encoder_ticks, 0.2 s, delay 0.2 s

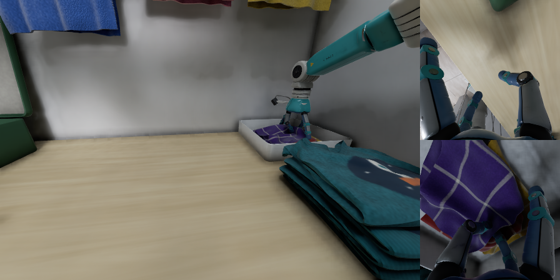R joints 80 65 -108 42 -57 69 -87, 539 -582 845, 0 0 -100, -29 -96 0, 0, tips 0 -3 120, 83 0 118, 0 10 121, -83 0 118. L joints 101 76 -97 109 -74 77 50, 443 311 971, 0 0 -100, 100 1 0, 44, tips 0 29 123, 96 0 108, 0 -29 123, -93 0 111. Torso joints 405. Base. Head -25 22. Camera 161 -39 1035, 84 -39 -37, -42 -91 0
2962,2784,818,2527,1405,2834,1063,0,0,-3,120,83,0,118,0,10,121,-83,0,118,3201,2912,950,3287,1205,2920,2612,44,0,29,123,96,0,108,0,-29,123,-93,0,111,405,0,0,2048,1763,2298

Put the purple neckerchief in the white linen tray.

2959,2783,820,2517,1406,2839,1055,34,0,-26,123,95,0,110,0,26,123,-97,0,108,3201,2912,950,3286,1206,2920,2612,44,0,29,123,96,0,108,0,-29,123,-96,0,108,405,0,0,2048,1764,2298
